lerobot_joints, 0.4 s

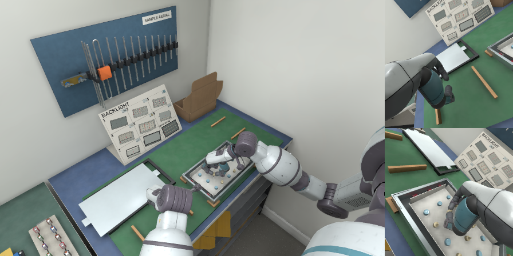R joints 18 20 -15 119 24 -82 0, 573 -136 881, 0 0 -100, 90 43 0, 0, tips 25 43 133, 27 71 135, 9 56 79. L joints 33 43 -35 126 23 -86 48, 575 184 950, 0 0 -100, -100 1 0, 6, tips 24 -39 133, 26 -77 135, 8 -54 93. Torso joints 550. Base. Camera 162 448 1783, 52 -54 -65, -71 -70 1
{"right_j1.pos": 18.1, "right_j2.pos": 19.7, "right_j3.pos": -14.9, "right_j4.pos": 119.4, "right_j5.pos": 23.9, "right_j6.pos": -82.1, "right_j7.pos": 0.3, "right_grip.pos": 0, "right_thumb_x.pos": 24.9, "right_thumb_y.pos": 43.4, "right_thumb_z.pos": 132.6, "right_index_x.pos": 27.1, "right_index_y.pos": 70.7, "right_index_z.pos": 135.2, "right_middle_x.pos": 8.8, "right_middle_y.pos": 55.9, "right_middle_z.pos": 79.0, "left_j1.pos": 32.7, "left_j2.pos": 43.0, "left_j3.pos": -34.9, "left_j4.pos": 126.4, "left_j5.pos": 23.2, "left_j6.pos": -86.3, "left_j7.pos": 47.7, "left_grip.pos": 5, "left_thumb_x.pos": 24.5, "left_thumb_y.pos": -38.9, "left_thumb_z.pos": 133.2, "left_index_x.pos": 26.3, "left_index_y.pos": -77.2, "left_index_z.pos": 134.9, "left_middle_x.pos": 8.1, "left_middle_y.pos": -53.8, "left_middle_z.pos": 92.8, "t1.pos": 550.3, "forward.pos": 0.0, "left.pos": 0.0, "turn_left.pos": 0.0}

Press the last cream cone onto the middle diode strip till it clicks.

{"right_j1.pos": 18.1, "right_j2.pos": 19.8, "right_j3.pos": -14.8, "right_j4.pos": 119.2, "right_j5.pos": 24.0, "right_j6.pos": -81.9, "right_j7.pos": 0.1, "right_grip.pos": 0, "right_thumb_x.pos": 25.5, "right_thumb_y.pos": 45.3, "right_thumb_z.pos": 132.7, "right_index_x.pos": 28.1, "right_index_y.pos": 66.7, "right_index_z.pos": 133.2, "right_middle_x.pos": 8.8, "right_middle_y.pos": 55.9, "right_middle_z.pos": 79.6, "left_j1.pos": 32.8, "left_j2.pos": 43.0, "left_j3.pos": -34.9, "left_j4.pos": 126.3, "left_j5.pos": 23.2, "left_j6.pos": -86.3, "left_j7.pos": 47.7, "left_grip.pos": 6, "left_thumb_x.pos": 24.6, "left_thumb_y.pos": -39.0, "left_thumb_z.pos": 133.1, "left_index_x.pos": 26.0, "left_index_y.pos": -77.2, "left_index_z.pos": 134.8, "left_middle_x.pos": 8.0, "left_middle_y.pos": -53.9, "left_middle_z.pos": 92.9, "t1.pos": 550.3, "forward.pos": 0.0, "left.pos": -0.1, "turn_left.pos": 0.0}
